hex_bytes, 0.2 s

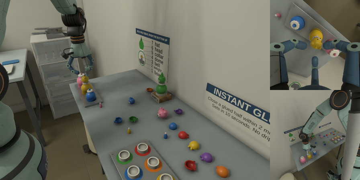R -254 327 788, 1 100 -1, -54 1 84, 43, tips 0 -30 132, 26 15 133, -25 15 132. Base. Camera 1239, -2 47 88, 100 4 0

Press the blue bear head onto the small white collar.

76A71C7B87FD7FE86CB1D800800800800800800800800800800800800
